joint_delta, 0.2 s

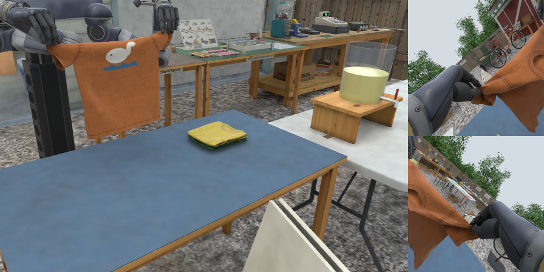R joints -27 90 56 101 -15 -113 -60, 556 -185 456, 50 29 -82, 71 41 58, 0, tips 15 41 125, 22 52 126, 3 49 125, -12 47 122, -28 49 109. L joints 48 72 -29 99 70 -78 -1, 556 226 457, 50 -28 -82, -71 40 -58, 0, tips 17 -44 125, 23 -57 127, 2 -47 123, -13 -47 121, -27 -49 109. Torso joints 566. Base. Camera 1650 -597 639, -66 63 -41, 68 73 3

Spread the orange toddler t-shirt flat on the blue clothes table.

R511503498459506528511500t506543474i496473486m502489494r500501500l500500500 L482517497458497512485500t504458474i496529486m502507495l500500500 T502
